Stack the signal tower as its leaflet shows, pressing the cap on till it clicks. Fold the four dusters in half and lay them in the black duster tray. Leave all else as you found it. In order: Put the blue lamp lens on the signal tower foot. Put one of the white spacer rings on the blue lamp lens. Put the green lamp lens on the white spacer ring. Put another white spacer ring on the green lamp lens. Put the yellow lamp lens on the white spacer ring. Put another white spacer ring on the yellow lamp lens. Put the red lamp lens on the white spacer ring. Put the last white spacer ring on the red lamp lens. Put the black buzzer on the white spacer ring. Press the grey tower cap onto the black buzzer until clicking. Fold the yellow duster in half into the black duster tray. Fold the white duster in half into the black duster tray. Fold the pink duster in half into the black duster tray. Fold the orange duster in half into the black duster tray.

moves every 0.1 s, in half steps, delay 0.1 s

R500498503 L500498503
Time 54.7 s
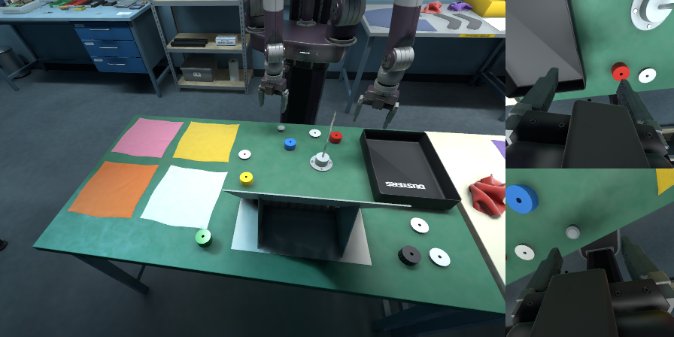C550 R514648462500600501411499546094e511526488 L600638417500600500411500546094e596518450

R500502497496498498500
R504508489490492498500
R507516478485486498500
R512524468480482499500
R515528463476480500500
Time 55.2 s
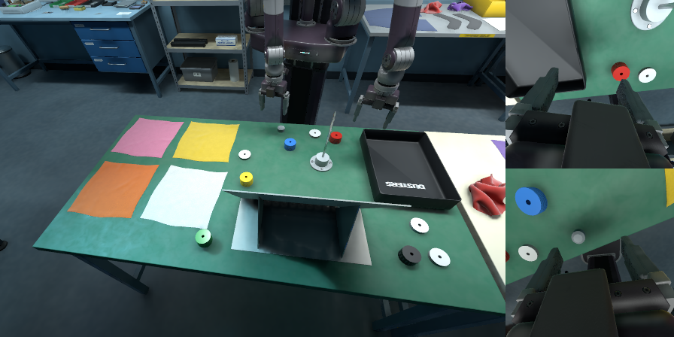C550 R515651458502600493408504539094e511527487 L601638417500600500411500546094e596518450

R517526461476478500500
R517522464475478498500
R516522467475480498500
R518520469474480501500
R518518469474480501500
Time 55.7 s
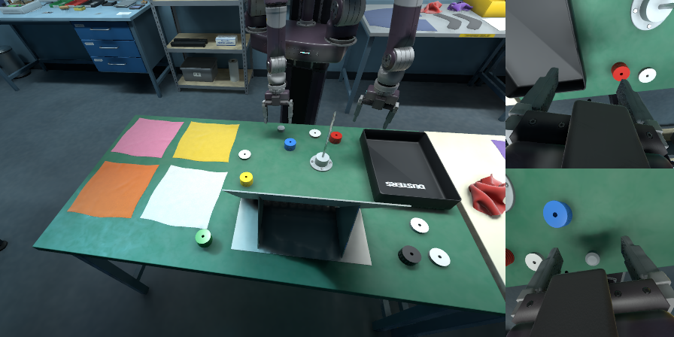C550 R520658447505596472402511519094e513535484 L601638417500600500411500546094e596518450

R518514469474480501500
R519512473474480501500
R517510474474480504500
R517510477474482504500
R518506479474482504500
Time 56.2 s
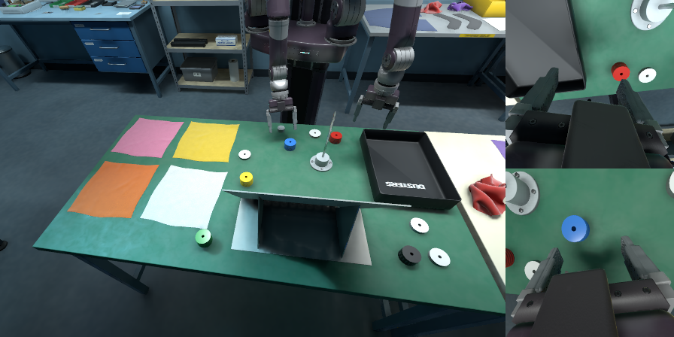C550 R525662439510587452401510497094e516543482 L601638417500600500411500546094e596518450

R518506481474482504500
R517502483473482505500
R517502486473482505500
R514498488477486504500
R507498496484490503500
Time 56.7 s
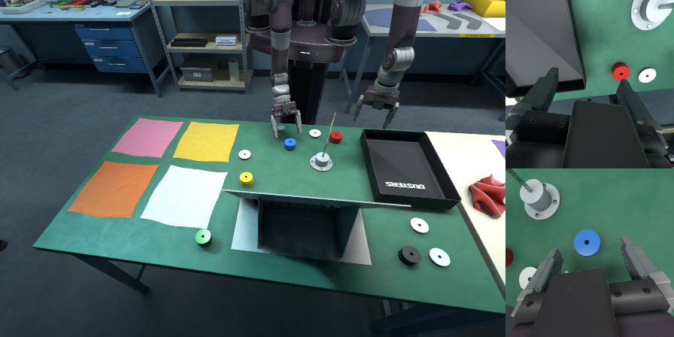C550 R530664433516575435402503479094e518551481 L601638417500600500411500546094e596518450

R504498499490494501500
R501498502494498500500
hold
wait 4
R498496504
hold
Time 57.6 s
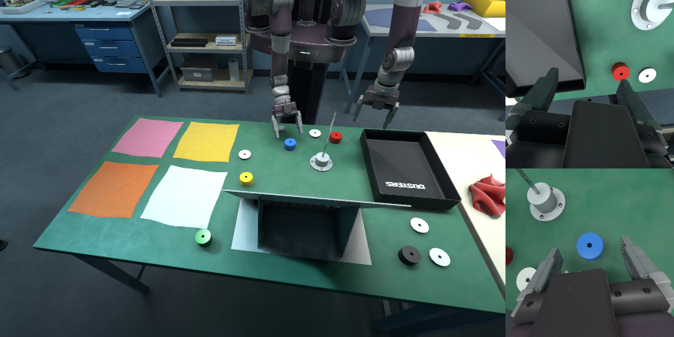C550 R531664433517571431403500476094e518554481 L601638417500600500411500546094e596518450

R500498503
hold
hold
R502508496
R504520489
R505532482
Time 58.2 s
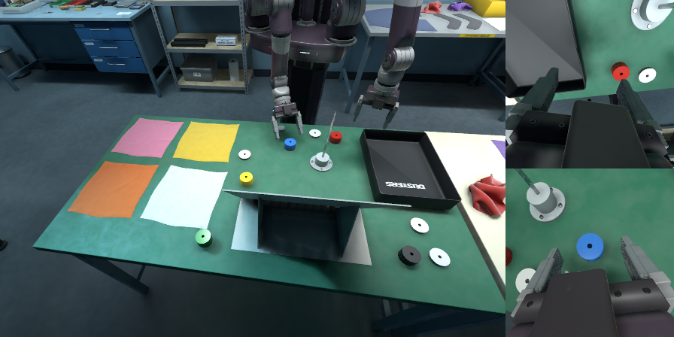C550 R531665432517570431403500476094e519555481 L601638417500600500411500546094e596518450

R507538475
R506532479
R504522489
R502508496
hold
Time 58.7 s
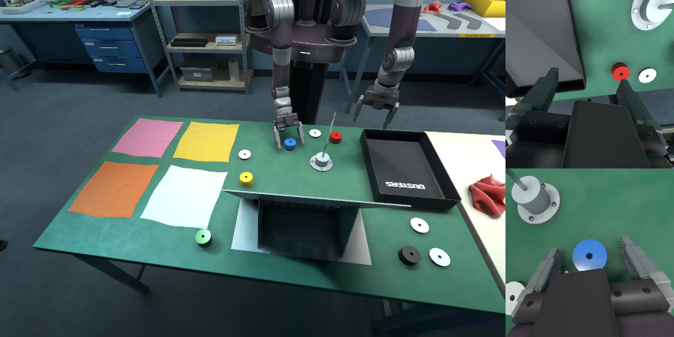C550 R533673426517571431403500476094e519564479 L601638417500600500411500546094e596518450

hold
R500498503500500500460
R498498501500500500460
R498498501500500500460
R500498503500500500460
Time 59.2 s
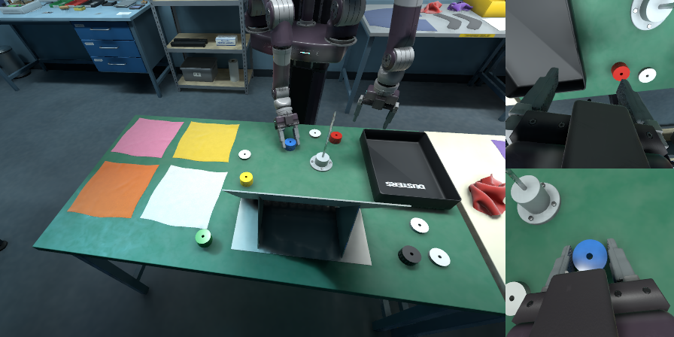C550 R533673426517571431403500476049e519564479 L601638417500600500411500546094e596518450

R500498503500500500490
R500498503500500500490
R498498501500500500490
hold
hold
R500498503
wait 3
R500478503
R500454503
R500432503
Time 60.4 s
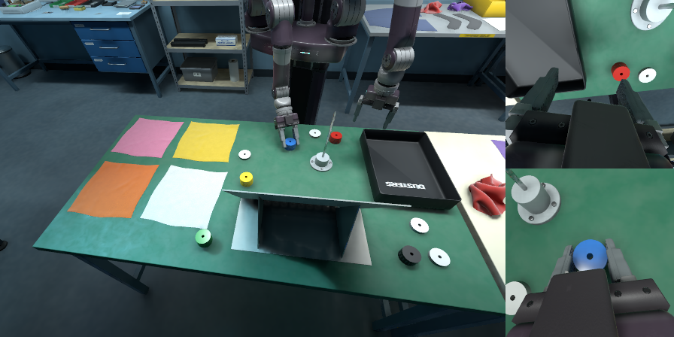C550 R533672426517571431403500476049e519563479 L601638417500600501411500546094e596518450

R500416500
R502406499500498500500
R505400496
R508396493500498500500
R513394491500496500500
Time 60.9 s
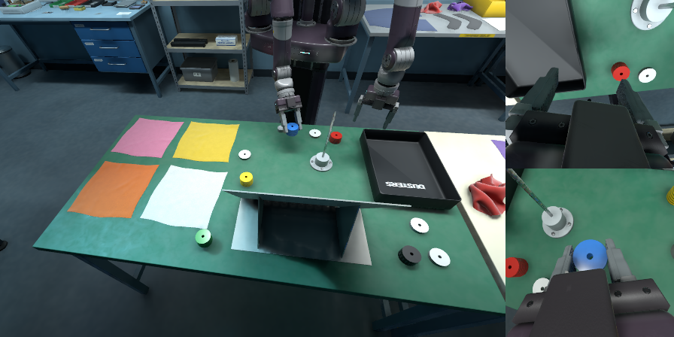C550 R533649426518571432403500475049e518542484 L601638417500600501411500546094e596518450

R518396487
R521400484500496500500
R524406482
R525416480500496500500
R528432478
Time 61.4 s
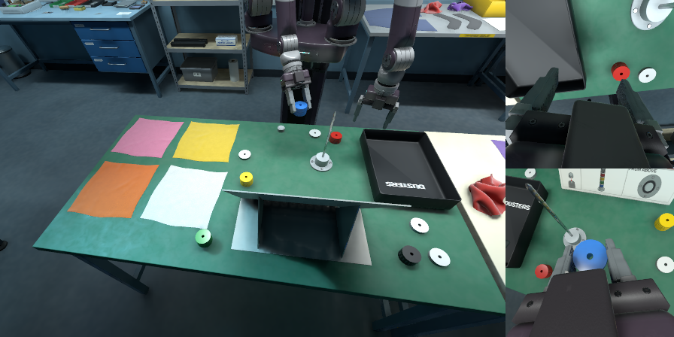C550 R538623422520571432404500472049e517522495 L601638417500600501411500546094e596518450

R530446474500496500500
R541460467497494500500
R551470461497492500500
R563476450500490500500
R570480444500490500500
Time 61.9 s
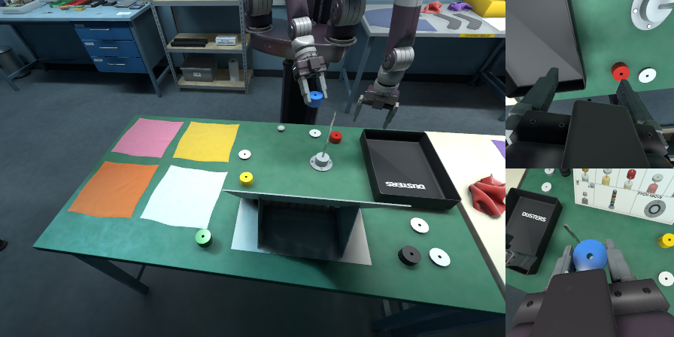C550 R548610413523571433405500467049e520518496 L600638417500600500411500546094e596518450

R560488453499494498500
R543494468499496498500
R522494486
R507496499
hold
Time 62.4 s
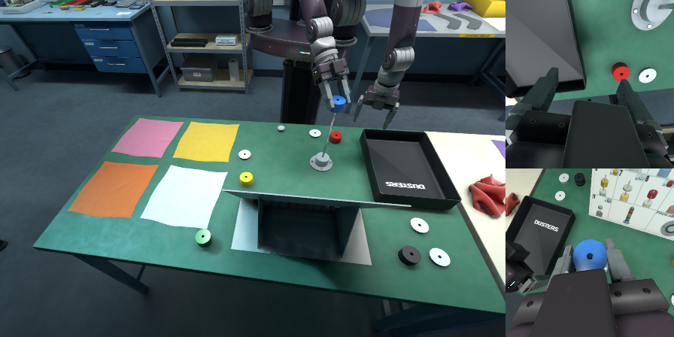C550 R562607402527571435407500462049e525524491 L601638417500600500411500546094e596518450

hold
R498502501
R500504500
R498506501
R498506501
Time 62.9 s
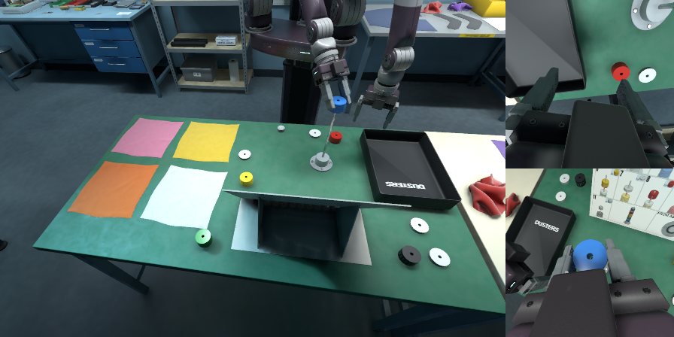C550 R562608401527571435407500462049e526525491 L601638417500600500411500546094e596518450

R497506503
R498508504
R498510504
R500510503
R500514503
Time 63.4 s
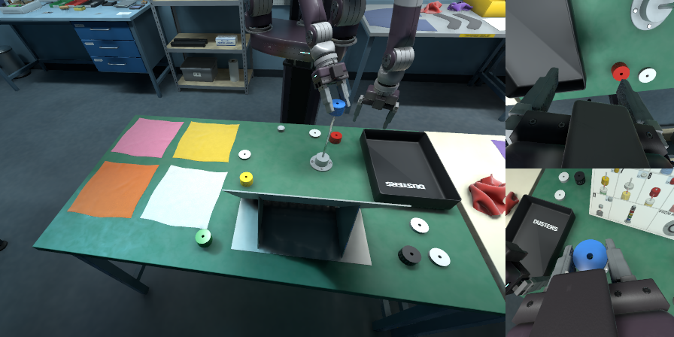C550 R562611401527571435407500462049e526526490 L601638417500600500411500546094e596518450

R500516503
R497518503e505506488 Le500502500
R498520504
R498520504
R497520503
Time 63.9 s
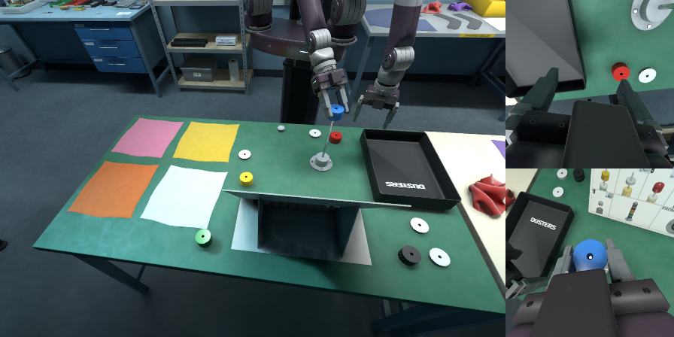C550 R562617401527571435407500462049e527529487 L601638417500600500411500546094e596518450

R498516501
R500512503
R498506504
hold
hold
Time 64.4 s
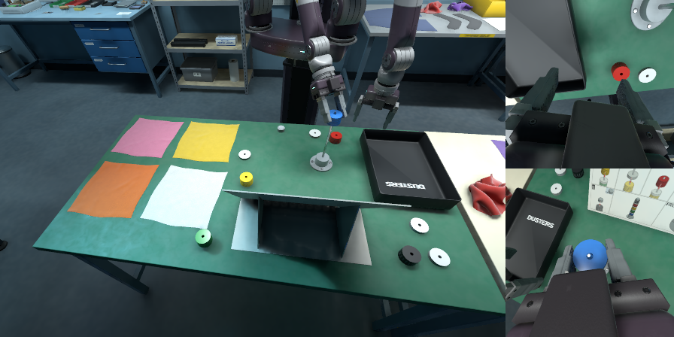C550 R562621401527571435407500462049e528531486 L601638417500600500411500546094e596518450

hold
hold
R500510503
R500524503
R498538501
R497548503
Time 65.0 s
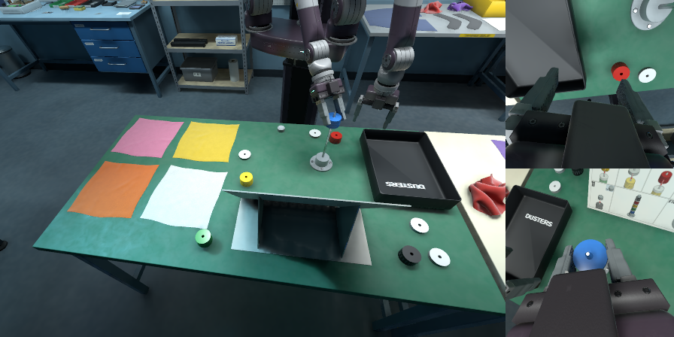C550 R562624401527571435407500462049e528533485 L601638417500600500411500546094e596518450

R498552504
R500550503
R498552504
R498552504
R498554504
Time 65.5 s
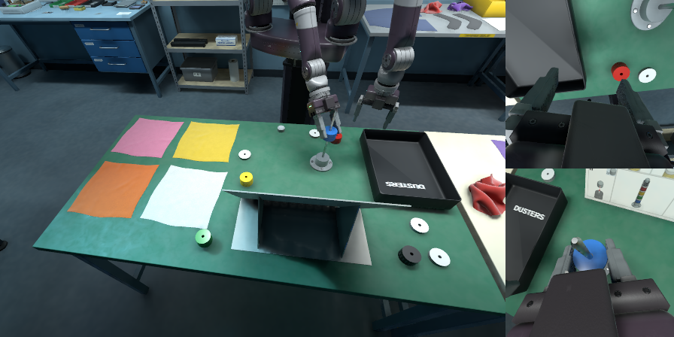C550 R562639401527571435407500462049e530544481 L601638417500600500411500546094e596518450

R500552503
R498552504
R498552504
R497552503
R500550503
